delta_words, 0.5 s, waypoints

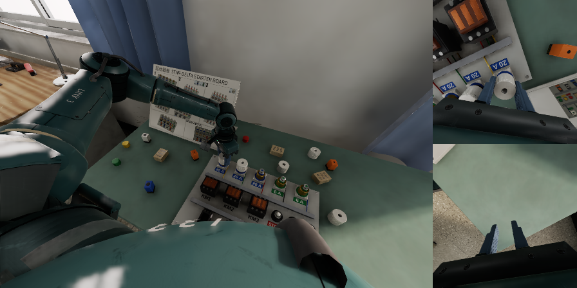R 521 378 -24, -1 100 0, 71 0 71, 29. L 29 497 386, 1 100 0, -48 1 88, 38. Base. Head 25 47. Camera 549, 0 73 68, 100 0 0

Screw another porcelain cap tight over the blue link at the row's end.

R right 0 L away 1 tipaway 1 cw 61 close 10 B500500500
